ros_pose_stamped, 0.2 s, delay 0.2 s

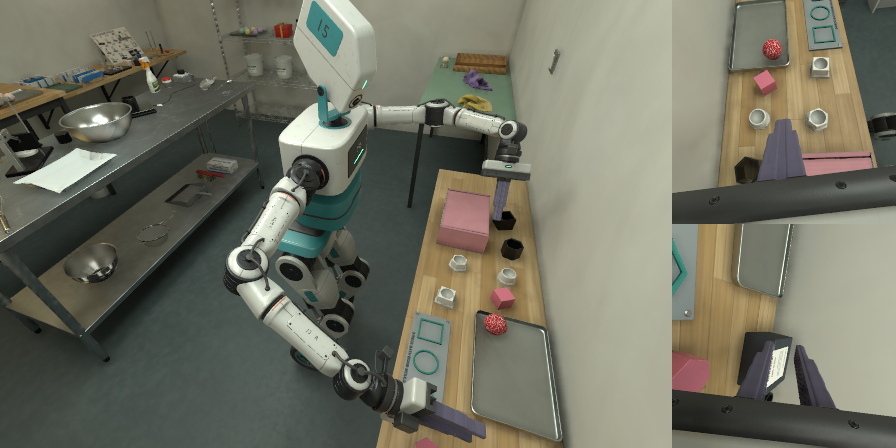R 567 -624 123, 92 9 -39, 39 2 92, 30. L 599 -9 191, 4 -57 -82, -100 -8 0, 0. Base. Camera 412 -918 852, -27 71 -65, 94 34 -3
right_pose: {position: {x: 0.5668, y: -0.6240, z: 0.1233}, orientation: {x: 0.568, y: 0.611, z: 0.412, w: 0.366}}
right_gripper: {position: 0.0302}
left_pose: {position: {x: 0.5992, y: -0.0088, z: 0.1914}, orientation: {x: 0.700, y: -0.647, z: 0.221, w: 0.205}}
left_gripper: {position: 0.0000}
base: {forward: 0.0000, left: 0.0000, turn_left: 0.000}

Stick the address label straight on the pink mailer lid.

right_pose: {position: {x: 0.5747, y: -0.6765, z: 0.1028}, orientation: {x: 0.613, y: 0.558, z: 0.378, w: 0.412}}
left_pose: {position: {x: 0.5991, y: -0.0086, z: 0.1910}, orientation: {x: 0.700, y: -0.647, z: 0.221, w: 0.205}}
